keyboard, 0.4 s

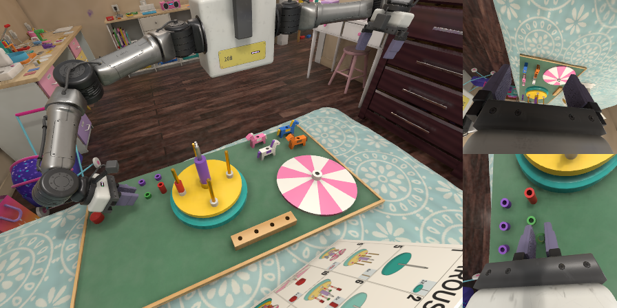R -339 472 355, 57 74 35, 52 0 -85, 18. L 439 253 712, -22 97 -9, 40 0 -92, 94. Base. Camera 542, -6 68 73, 100 9 0

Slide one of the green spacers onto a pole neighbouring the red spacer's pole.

R> d67 r43 s48 x10
